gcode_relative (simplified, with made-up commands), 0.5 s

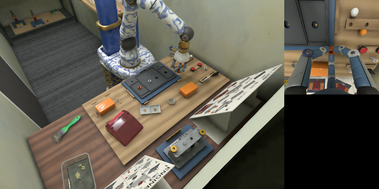R 411 133 842, -2 0 -100, 50 87 -1, 13, tips 0 -15 146, 12 7 146, -13 7 146. Base. Camera 878 -520 1574, -49 37 -79, 63 78 -2

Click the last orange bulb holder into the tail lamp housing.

G91 G1 X-57.3 Y-41.1 Z-11.3 A-0.3 B-0.8 C-0.8 S0.0
M100 (index) 1.1 0.7 1.2
